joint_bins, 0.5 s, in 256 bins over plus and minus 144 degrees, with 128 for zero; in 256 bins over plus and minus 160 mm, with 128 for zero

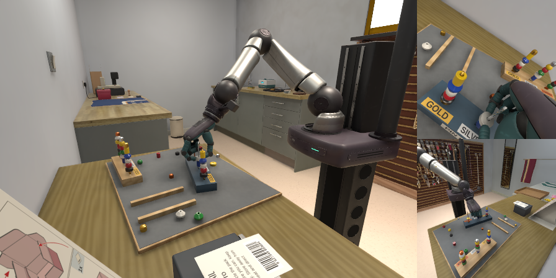R joints 54 50 70 113 -91 31 66, 553 32 60, -1 11 -99, 100 7 0, 9, tips 17 30 106, 18 63 108, 6 45 65, -10 42 58, -22 41 53. Torso joints 658. Base. Camera 704 667 334, -27 -92 -30, -96 29 -2

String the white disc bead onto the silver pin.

128 128 128 128 128 128 128 14 128 128 128 128 128 128 128 128 128 128 128 128 128 128 128 128 128 128 128
